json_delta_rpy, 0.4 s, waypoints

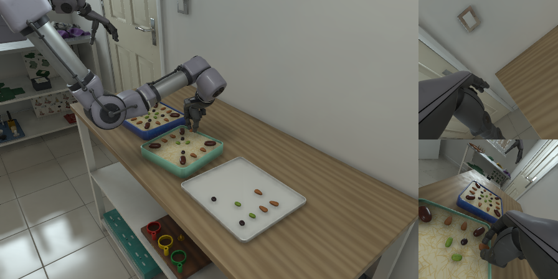R 493 -224 71, 0 0 -100, 12 99 0, 2, tips 15 34 124, 21 57 126, 5 44 70, -11 40 63, -27 37 57. L 454 443 251, 0 0 -100, -100 0 0, 96, tips 15 12 123, 26 -105 124, 5 -106 125, -16 -106 122, -40 -102 103. Base. Camera -62 -1054 613, 52 69 -51, 80 -60 1

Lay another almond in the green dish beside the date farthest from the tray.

{"right": {"position": {"x": 0.0, "y": -0.4, "z": 0.0}, "rotation": {"roll": 0.0, "pitch": 0.0, "yaw": -0.1}, "grip": 0.00, "thumb": {"thumb_x": 1.0, "thumb_y": 2.3, "thumb_z": -0.3}, "index": {"index_x": -0.1, "index_y": -2.6, "index_z": -0.8}, "middle": {"middle_x": 0.0, "middle_y": 0.0, "middle_z": 0.8}, "ring": {"ring_x": 0.0, "ring_y": 0.0, "ring_z": -0.1}, "little": {"little_x": 0.0, "little_y": 0.0, "little_z": -0.1}}, "left": {"position": {"x": 0.2, "y": -0.1, "z": 0.2}}, "base": {"forward": 0.0, "left": -0.5, "turn_left": 0.0}}
